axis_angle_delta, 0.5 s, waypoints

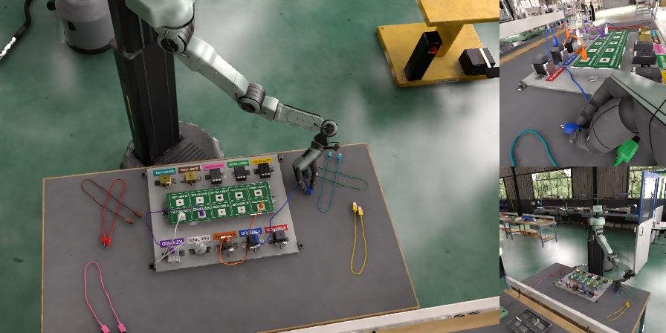R 742 99 817, 59 -37 -72, -54 -84 -1, 2, tips 21 39 149, 22 67 150, 8 53 76, -13 51 68. Base. Camera 1108 -893 2754, -27 40 -87, 74 67 8

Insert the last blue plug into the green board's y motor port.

position: -0.1 -0.1 -0.1; rotation: -0.52 0.85 0.07 0.3; gripper: 1.0; thumb: -0.1 -0.3 0.0; index: -0.2 1.1 0.1; middle: 0.0 -0.1 0.9; ring: 0.0 -0.2 1.1
base: 0.0 0.0 0.0
